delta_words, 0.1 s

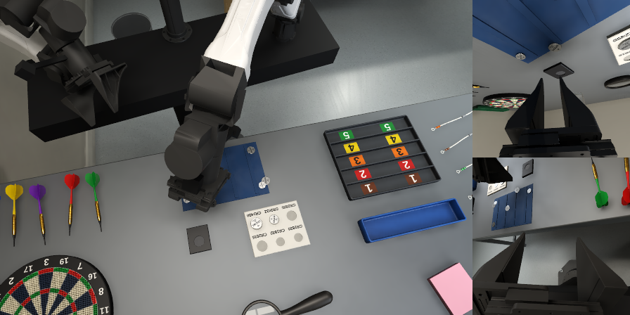R -292 518 334, 49 66 -58, -84 53 -11, 75. L -69 571 164, -22 81 -54, 93 0 -38, 24. Camera 631, 0 91 41, 100 0 0

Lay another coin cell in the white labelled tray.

R right 0 L left 28 down 10 away 11 tipaway 4 cw 3 tipright 1
